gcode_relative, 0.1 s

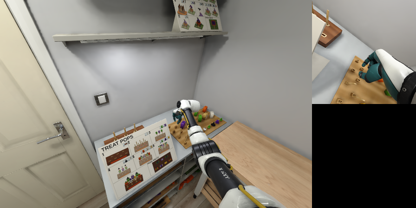R 624 -449 166, 0 1 -100, 99 14 0, 8, tips 15 30 124, 15 64 126, 7 44 74, -10 40 66, -21 39 59. Base. Head -23 33. Camera 75 -41 759, 77 -33 -55, -40 -92 0

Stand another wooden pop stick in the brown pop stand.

G91 G1 X-13.0 Y-16.6 Z-1.2 A0.0 B0.0 C0.4 S8.3
